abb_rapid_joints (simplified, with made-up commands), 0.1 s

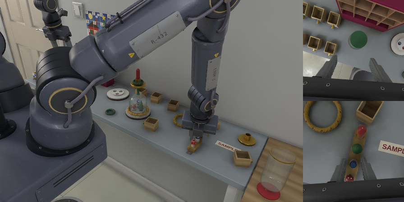R joints 33 45 0 110 -9 2 -47, 449 -352 32, 33 11 -94, 33 -95 0, 33. L joints -1 17 -22 116 -23 28 11, 431 346 209, 26 6 -96, 23 -97 0, 72. Torso joints 507. Base. Camera -190 -594 556, 71 50 -50, 59 -81 3
T_ROB_R: MoveAbsJ [32.9,44.8,0.2,109.7,-8.9,2.1,-46.5], v10, fine, tool0;
T_ROB_R: g_MoveTo 32.6;
T_ROB_L: MoveAbsJ [-1.1,17.3,-21.5,115.8,-23.2,27.5,11.1], v10, fine, tool0;
T_ROB_L: g_MoveTo 72.0;
Set_torso [506.9];
Set_base [0.0,0.0,0.0];

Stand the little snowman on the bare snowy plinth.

T_ROB_R: MoveAbsJ [32.7,44.7,0.0,109.7,-8.8,2.4,-46.4], v10, fine, tool0;
T_ROB_R: g_MoveTo 12.6;
Set_base [0.0,-0.1,0.0];
